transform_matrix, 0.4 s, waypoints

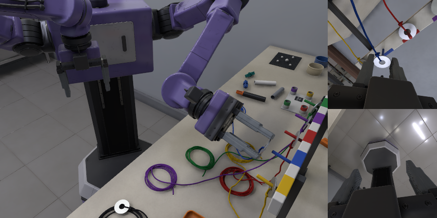R 350 -79 160, 0 0 -100, 0 -100 0, 94. L 699 222 190, 88 46 -13, -19 59 79, 34. Camera 968 -48 525, -77 23 -60, 29 96 0
right matrix: 1.000 0.000 0.000 0.350 0.000 -1.000 0.000 -0.079 0.000 0.000 -1.000 0.160; gripper: 0.094
left matrix: -0.436 -0.193 0.879 0.699 0.667 0.587 0.460 0.222 -0.605 0.786 -0.127 0.190; gripper: 0.034

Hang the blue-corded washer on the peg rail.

left matrix: -0.436 -0.194 0.879 0.705 0.667 0.586 0.460 0.227 -0.604 0.787 -0.127 0.188; gripper: 0.032
